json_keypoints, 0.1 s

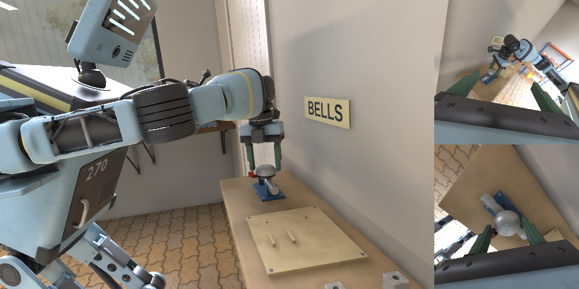R 568 17 77, 0 0 -100, 95 -30 1, 62. L 402 256 268, 51 -84 -18, -76 -55 35, 110. Base. Camera 558 -683 315, -16 96 -23, 98 13 -13
{"right": {"points": [567.8, 17.1, 196.7, 529.1, 29.1, 76.5, 607.6, 4.4, 77.0]}, "left": {"points": [340.5, 356.1, 289.7, 352.6, 220.2, 290.1, 451.8, 291.1, 245.0]}, "base": [0.0, 0.0, 0.000]}

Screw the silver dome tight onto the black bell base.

{"right": {"points": [567.9, 17.1, 192.7, 529.2, 29.0, 72.4, 607.7, 4.3, 72.9]}, "left": {"points": [340.6, 356.1, 289.6, 352.7, 220.1, 290.0, 451.9, 291.0, 244.9]}, "base": [-0.1, -0.1, 0.000]}
